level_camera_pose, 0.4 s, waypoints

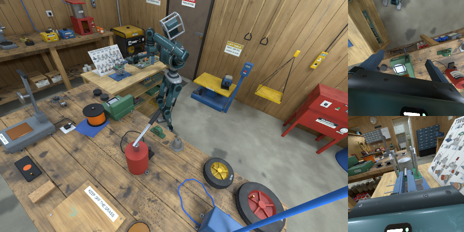R -543 868 1784, -63 2 -78, -78 -1 63, 8. L -139 536 1207, -1 100 0, 42 0 -91, 110. Base. Camera 1887, 8 69 72, 99 -12 0
R364717696437502422422499563008 L465634552499600500542500409110 B500500500

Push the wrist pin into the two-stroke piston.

R363717694437502422422499563000
